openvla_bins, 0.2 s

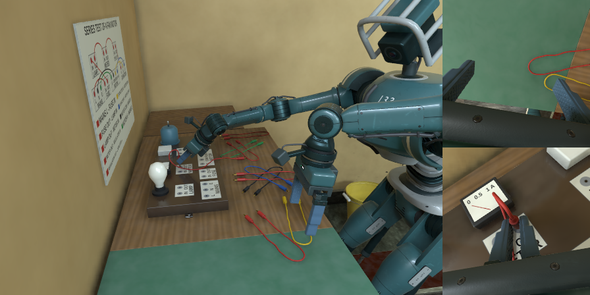R -149 45 1288, -64 60 49, 31 -38 87, 11. L 175 140 741, -14 92 37, -7 -39 92, 110. Base. Camera 595, -5 -92 -38

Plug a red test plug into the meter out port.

128 131 129 128 128 128 0 128 128 128 128 128 128 255 128 128 128
